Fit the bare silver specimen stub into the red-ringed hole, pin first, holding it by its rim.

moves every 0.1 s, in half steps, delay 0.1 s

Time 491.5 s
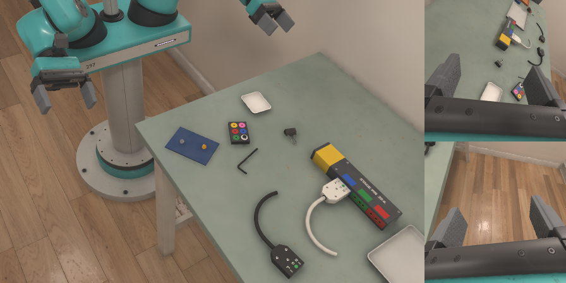C550 R435658402543540419426464443094 L564662497563530429436468430094

hold
R507504503503496503500
R519510507508490507500
R532516512511484511500
R545522518515478517500
R550526522519474518500
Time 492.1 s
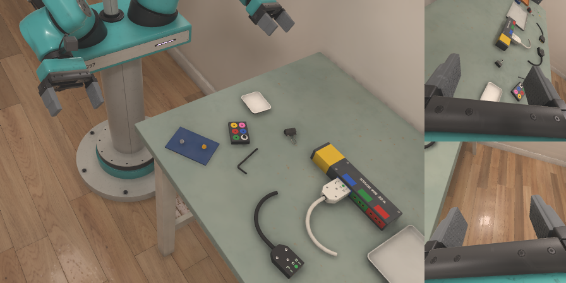C550 R441661405548550428436463432094 L564662497563530429436468430094

R551528522519472516500
R551530522518472514500
R551528522516470513460
R550528522517470511460
R547528523518470509462
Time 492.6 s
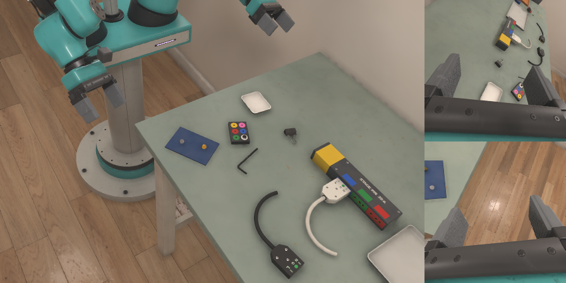C550 R455669411557567452462469413083 L564662497563530429436468430094

R547530523518468509500
R550528522517466507500
R550530522516466504500
R550528522514466501500
R547528523515466500500
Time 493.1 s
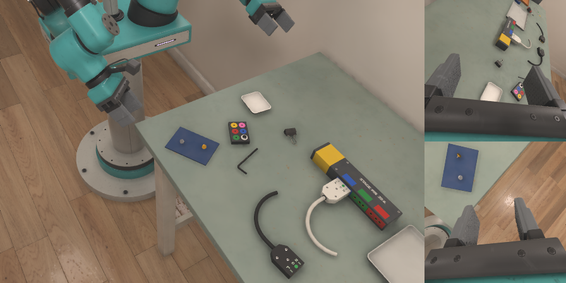C550 R468677417563576481492482402054 L564662497563530429436468430094

R545528522516466498500
R543530521517466496500
R541530521515468495500
R539530520514468493500
R539530520513466490500
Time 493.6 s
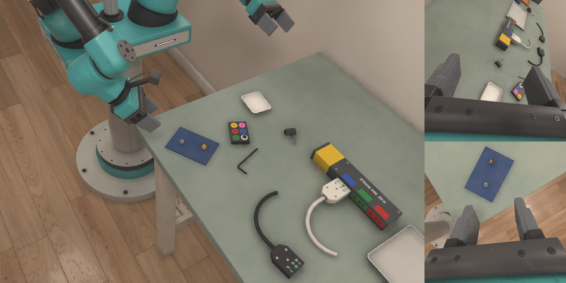C550 R480685423567574512523495403054 L564662497563530429436468430094

R538530517513468490500
R538530519513468488500
R534530518512468485500
R533530515513468484500
R529528514510472485500
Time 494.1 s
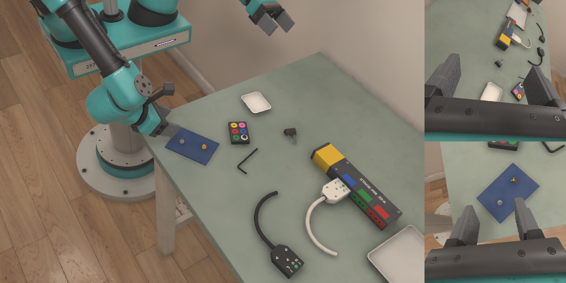C550 R490693428567563540551501414054 L564662497563530429436468430094

R523526511510476487500
R517518511509482488500
R514514508506486490500
R507508503
R502506501501498498500
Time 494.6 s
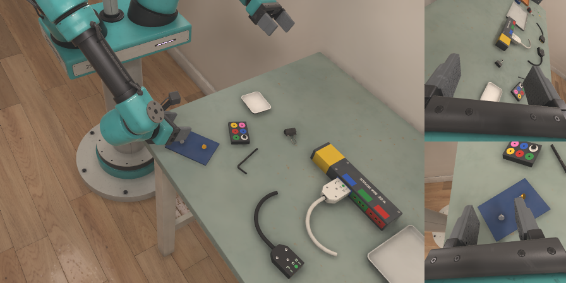C550 R495698430565553554564500423054 L564662497563530429436468430094

R500500500
hold
R500498500500500500475
R504508501
R507522505
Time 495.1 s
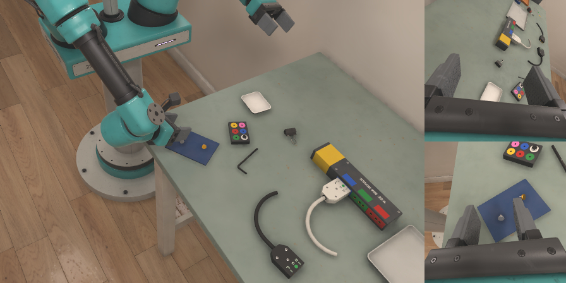C550 R495699430565553554564500423041 L564662497563530429436468430094

R510534506
R509538506500502500500
R507538503
R505534504
R504526501
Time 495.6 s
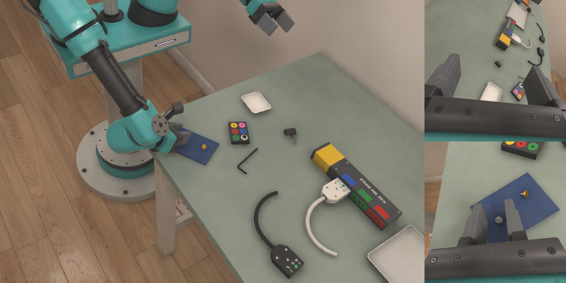C550 R497708431565553554564500423029 L564662497563530429436468430094

R502518501
R500510500
R500504500
hold
hold
R500500500500500500495
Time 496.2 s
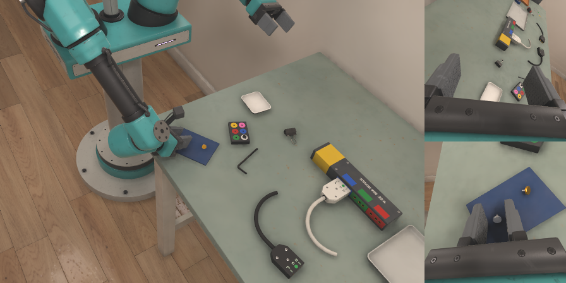C550 R497711431565553554564500423029 L564662497563530429436468430094

hold
R500500500500500500495
hold
R500498500500500500495
hold
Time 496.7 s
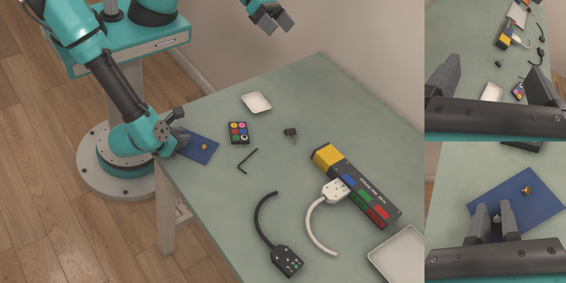C550 R497711431565553554564500423015 L564662497563530429436468430094

R500500500500500500496
hold
R500502500500500500497
hold
R500502500500500500497
R500496500500500500497
R500490500500500500497
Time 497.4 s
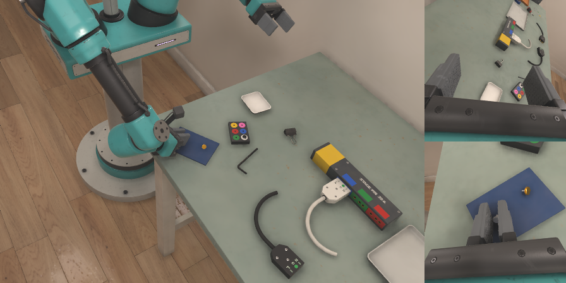C550 R497711431565553554564500423012 L564662497563530429436468430094

R500480500500500500497
R500472500500500500497
R500476500500500500497
R500488500500500500497
R500498500500500500497
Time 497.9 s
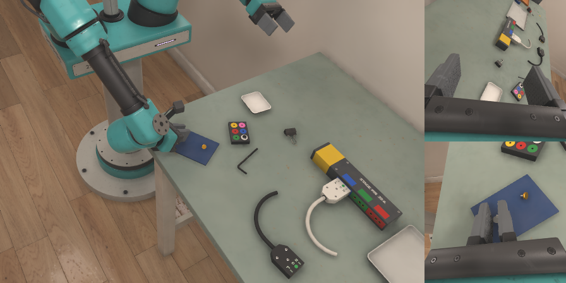C550 R497705431565553554564500423012 L564662497563530429436468430094

R500500500500500500497
R500500500500500500497
R506498502498498506497
R516494504494496510497
R529488509489494517497
R540486514482492525497
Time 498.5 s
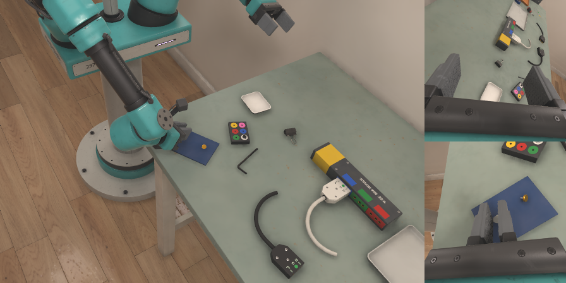C550 R499704432561558554565501424012 L564662497563530429436468430094

R549484517478490528497
R553486519478492528497
R555488519476492527505
R557490518475492526500
R557494518475494525500
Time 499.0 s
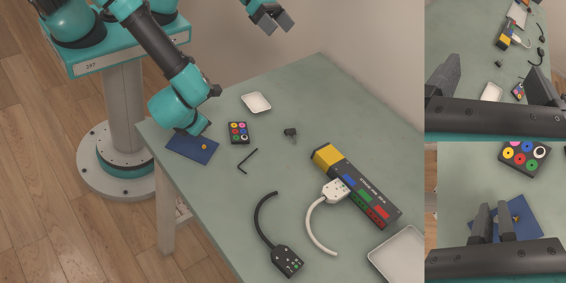C550 R513700437539581544571504429012 L564662497563530429436468430094

R557498520473494524500
R555502519472494523500
R552508516472496523500
R547516516472496523500
R544520515472496521500
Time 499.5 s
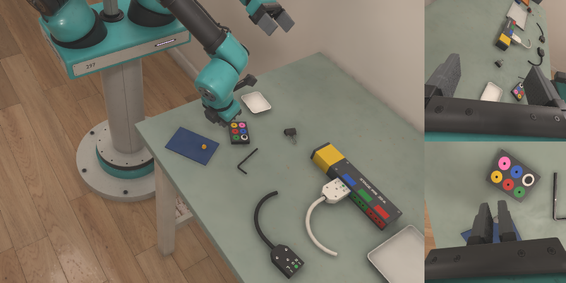C550 R528701441518596523573503432012 L564662497563530429436468430094

R538522513473496519500
R529524509476496516500
R519522507480498512500
R511518504486500509500
R507512503491500505500
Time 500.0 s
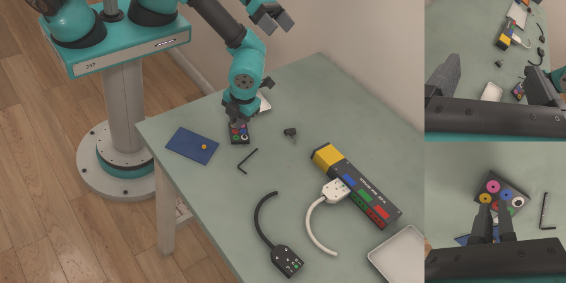C550 R536707444502600502575500433012 L564662497563530429436468430094

hold
hold
hold
R500506500
R499512502
R499512502
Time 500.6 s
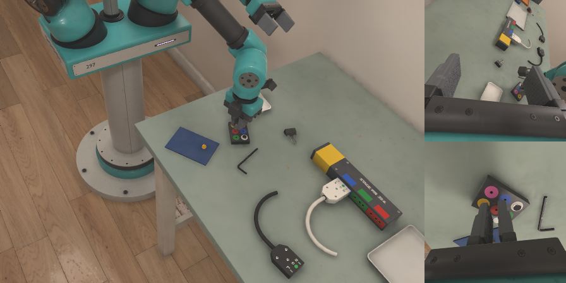C550 R536709445500600500575500433012 L564662497563530429436468430094

R500506500
R500504500
hold
hold
hold
